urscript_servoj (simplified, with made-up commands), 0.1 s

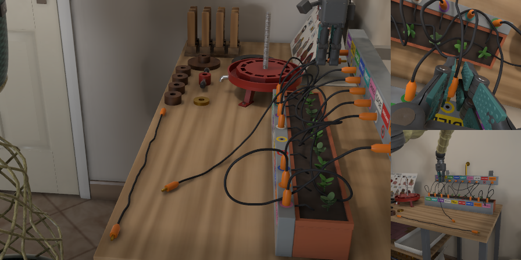R joints 113 9 36 60 -41 -65 41, 962 -100 220, 0 -1 -100, 23 97 -1, 13. Torso joints 706. Base. Camera 494 -1295 642, 11 89 -45, 99 -12 0
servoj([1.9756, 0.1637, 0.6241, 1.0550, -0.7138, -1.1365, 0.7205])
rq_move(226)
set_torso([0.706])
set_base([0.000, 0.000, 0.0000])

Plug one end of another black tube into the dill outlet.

servoj([1.9666, 0.1566, 0.6258, 1.0329, -0.7103, -1.1454, 0.7129])
rq_move(255)
set_base([0.000, 0.000, 0.0002])
